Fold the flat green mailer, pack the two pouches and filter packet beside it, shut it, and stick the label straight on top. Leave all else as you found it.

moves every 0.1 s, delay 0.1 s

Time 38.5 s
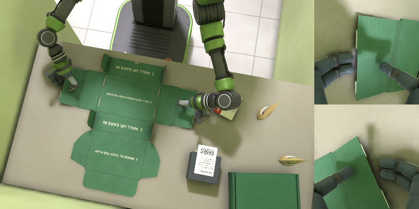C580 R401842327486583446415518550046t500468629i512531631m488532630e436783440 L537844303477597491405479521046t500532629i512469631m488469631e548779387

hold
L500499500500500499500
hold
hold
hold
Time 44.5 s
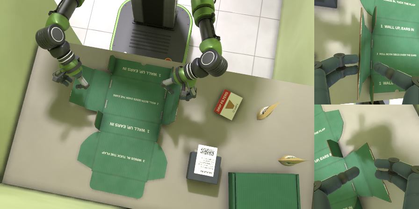C580 R423808318491594467410507544025t500479627i512521629m488521629e430782420 L517809315480586453403490523019t500517625i512481628m488481628e541782425

R520520450531483493500 L480521548470496502500m500494502
R514526452528485493500 L486529543473496501500m500496501
R510526457523487494500 L490529537477497501500m500499500
R508526462520489495500 L493528532480497500500
R506521472515491496500 L496523525484497500500
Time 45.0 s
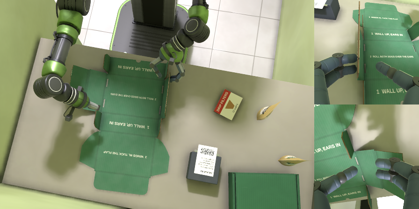C580 R431817299501600506403500525031t500475629i512524630m488523630e425767383 L509816331482562424402497521033t500525630i512476631m488475631e548772457

R503513484510495498500 L498514516490498500500
L500506508
hold
hold
R500499501
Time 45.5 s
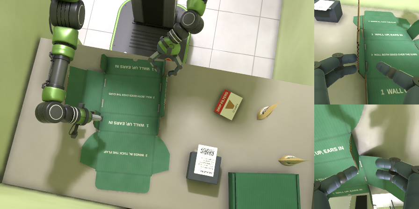C580 R432821294503598518402500519031t500475629i512524630m488523630e425760373 L508821336484553417402500519033t500525630i512476631m488475630e551769461

Li500501500
hold
hold
hold
hold
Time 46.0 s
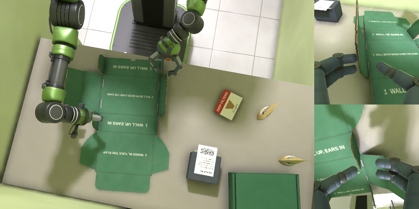C580 R432821294503598517402500519031t500475629i512524630m488523630e425760373 L508821336484553417402500519032t500525630i512476631m488475630e551769461

hold
R504499499500496500500 L509501499502491497500
R509499496500492500500 L518503497505482494500
R512499494500489500500 L524503497506478491500
R513500494500489500500 L527502498506478491500
